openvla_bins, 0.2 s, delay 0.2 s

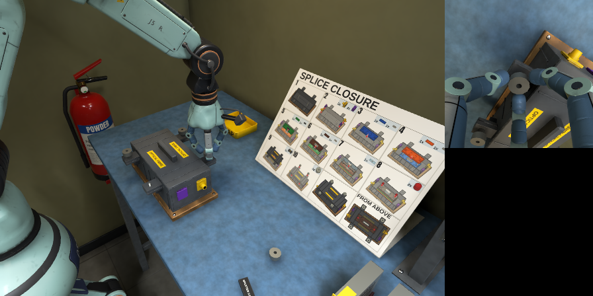R -38 6 770, 2 80 60, -80 37 -47, 28, tips 0 -21 147, 19 11 147, -19 11 147. Base. Camera 581, -2 -80 -60

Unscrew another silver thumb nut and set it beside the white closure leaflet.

128 128 128 129 95 104 13 128 129 127 125 126 126 131 127 126 128 128 128
